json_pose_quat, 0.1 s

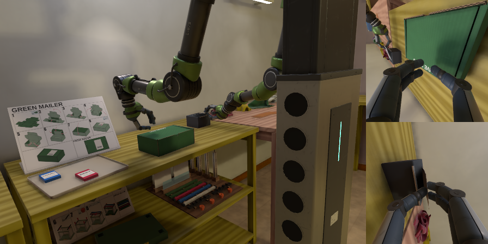R 698 -277 100, 99 12 -9, 9 1 100, 0, tips 0 -7 145, 12 7 146, -12 6 146. L 567 202 129, 12 -71 -69, -11 68 -72, 13, tips 0 16 146, 12 -15 147, -12 -15 147. Base. Camera -451 712 373, 80 -56 -21, -58 -81 -7
{"right": {"position": [0.698, -0.277, 0.100], "rotation": [0.447, 0.487, 0.553, 0.506], "gripper": 0.000, "thumb": [0.000, -0.007, 0.145], "index": [0.012, 0.007, 0.146], "middle": [-0.012, 0.006, 0.146]}, "left": {"position": [0.567, 0.202, 0.129], "rotation": [0.032, -0.075, 0.917, -0.391], "gripper": 0.013, "thumb": [0.000, 0.016, 0.146], "index": [0.012, -0.015, 0.147], "middle": [-0.012, -0.015, 0.147]}, "base": [0.000, 0.000, 0.000]}

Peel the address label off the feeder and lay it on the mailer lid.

{"right": {"position": [0.685, -0.254, 0.153], "rotation": [0.447, 0.487, 0.555, 0.505], "thumb": [0.000, 0.006, 0.139], "index": [0.012, -0.002, 0.142], "middle": [-0.012, -0.004, 0.143]}, "left": {"position": [0.566, 0.202, 0.129], "gripper": 0.014, "index": [0.012, -0.014, 0.146], "middle": [-0.012, -0.015, 0.146]}}
